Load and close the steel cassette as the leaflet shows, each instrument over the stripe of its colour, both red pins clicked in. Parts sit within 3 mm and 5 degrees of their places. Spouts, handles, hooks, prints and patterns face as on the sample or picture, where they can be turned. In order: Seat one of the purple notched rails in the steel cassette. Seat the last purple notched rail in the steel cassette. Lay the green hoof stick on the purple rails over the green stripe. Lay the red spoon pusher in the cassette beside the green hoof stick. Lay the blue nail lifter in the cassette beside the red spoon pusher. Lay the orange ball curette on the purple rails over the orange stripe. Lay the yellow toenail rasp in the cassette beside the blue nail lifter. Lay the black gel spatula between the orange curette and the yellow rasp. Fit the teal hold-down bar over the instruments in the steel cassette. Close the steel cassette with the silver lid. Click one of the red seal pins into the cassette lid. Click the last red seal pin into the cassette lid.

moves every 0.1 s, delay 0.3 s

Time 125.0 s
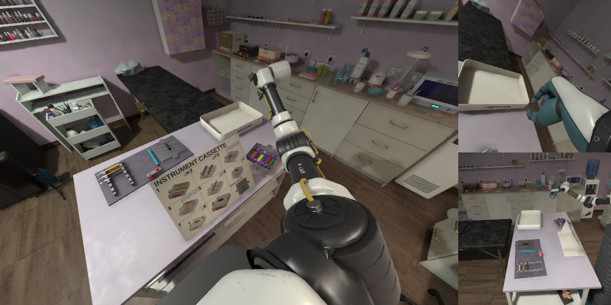C546 R542595440498596527492473596006t515531624i516562626m507543574r490540566l478539559e551589331 E460545

B508533542
B511544556
B512550564
B512550564
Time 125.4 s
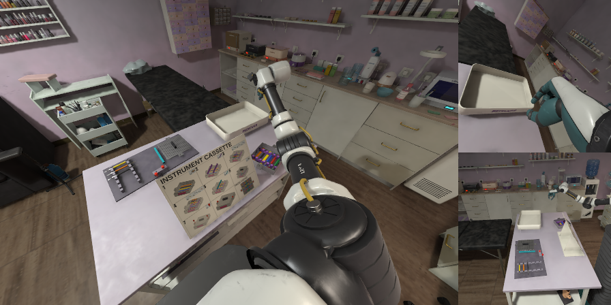C546 R541596440497596527492473596006t515531624i516562626m507543574r490540566l478539559e551589330 E460545

B511546560
B509537550
B505525534
B502512517
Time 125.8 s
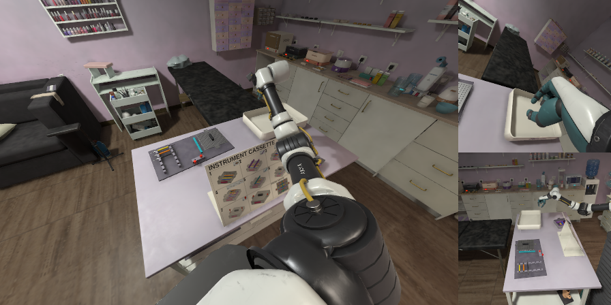C546 R541595440498596527492473596006t515531624i516562626m507543574r490540566l478539559e558590330 E460545

B503507511
B510513521
B518525539
B523536553
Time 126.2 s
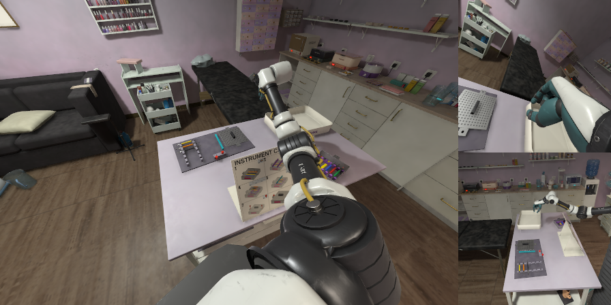C545 R544595441498596527492473596006t515531624i516562626m507543574r490540566l478539559e554589332 E460545

B527543562
B528545565
B526542562
B521534550
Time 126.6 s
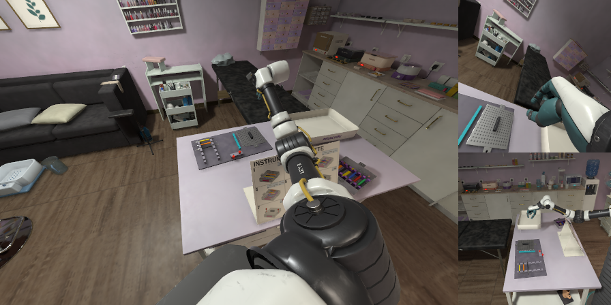C546 R539596440497596527492473596006t515531624i516562626m507543574r490540566l478539559e546589330 E460545

B515523536
B507511519
hold
hold
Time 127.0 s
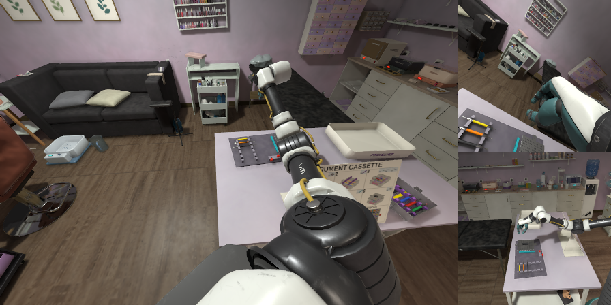C546 R544595440498596527492473596006t515531624i516562626m507543574r490540566l478539559e558589330 E460545

hold
hold
hold
hold
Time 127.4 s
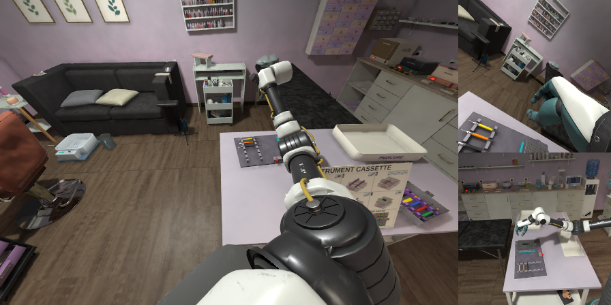C545 R543595440497596527492473596006t515531624i516562626m507543574r490540566l478539559e551589331 E460545

hold
hold
hold
hold
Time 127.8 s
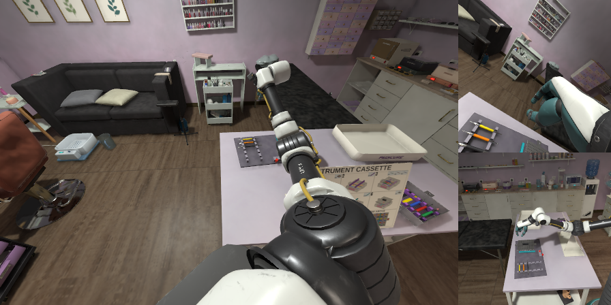C546 R542595440498596527492473596006t515531624i516562626m507543574r490540566l478539559e551589331 E460545

R499499498
R498503498e499505501
R499512498e500513501
R500522498e501521500
